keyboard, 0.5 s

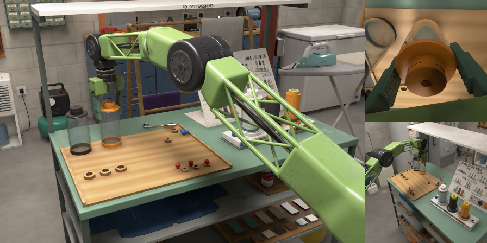R -260 466 1211, 0 100 -1, 75 0 67, 73. Base. Camera 592, 0 38 93, 100 0 0

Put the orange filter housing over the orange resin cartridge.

> d56 r31 s56 q12 x12
